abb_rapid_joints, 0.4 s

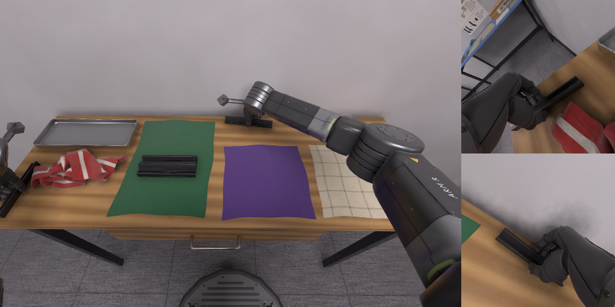R joints 73 15 -82 63 37 -60 62, 659 -66 841, 6 0 -100, 100 -5 6, 19, tips 16 30 124, 21 64 125, 3 63 125, -13 62 122, -27 61 109. L joints 12 42 17 89 3 -97 65, 378 637 835, 0 0 -100, -4 -100 0, 19, tips 15 -28 124, 21 -62 125, 4 -62 125, -12 -61 121, -28 -59 109. Torso joints 294. Base. Head 0 50. Camera 88 2 1377, 61 0 -79, 0 -100 0
T_ROB_R: MoveAbsJ [72.8,14.7,-82.0,62.7,37.2,-60.5,62.0], vmax, fine, tool0;
T_ROB_R: g_MoveTo 19.0;
T_ROB_R: Set_thumb [16.2,29.5,123.9];
T_ROB_R: Set_index [21.0,63.9,125.3];
T_ROB_R: Set_middle [3.5,63.1,124.6];
T_ROB_R: Set_ring [-12.7,61.6,121.9];
T_ROB_R: Set_little [-27.5,60.6,109.3];
T_ROB_L: MoveAbsJ [11.8,42.2,17.4,89.2,2.8,-96.5,64.8], vmax, fine, tool0;
T_ROB_L: g_MoveTo 19.0;
T_ROB_L: Set_thumb [15.2,-28.3,124.1];
T_ROB_L: Set_index [21.0,-62.5,125.1];
T_ROB_L: Set_middle [4.1,-62.1,125.3];
T_ROB_L: Set_ring [-12.2,-60.8,121.3];
T_ROB_L: Set_little [-27.7,-58.5,109.3];
Set_torso [294.0];
Set_base [0.0,0.0,0.0];
Set_head [0.0,50.0];

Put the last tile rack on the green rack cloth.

T_ROB_R: MoveAbsJ [74.7,16.0,-81.1,68.2,38.6,-65.5,61.7], vmax, fine, tool0;
T_ROB_R: g_MoveTo 4.0;
T_ROB_R: Set_thumb [15.2,45.5,118.9];
T_ROB_R: Set_index [20.7,53.9,122.3];
T_ROB_R: Set_middle [3.7,58.8,123.0];
T_ROB_R: Set_ring [-11.9,59.0,121.3];
T_ROB_R: Set_little [-27.3,61.5,109.4];
T_ROB_L: MoveAbsJ [11.8,42.2,17.4,89.1,2.8,-96.5,64.8], vmax, fine, tool0;
T_ROB_L: g_MoveTo 4.5;
T_ROB_L: Set_thumb [15.7,-45.3,119.1];
T_ROB_L: Set_index [20.3,-53.1,122.3];
T_ROB_L: Set_middle [3.8,-56.7,123.2];
T_ROB_L: Set_ring [-12.6,-58.4,120.7];
T_ROB_L: Set_little [-27.5,-58.9,109.3];
Set_base [-0.2,-0.1,0.0];
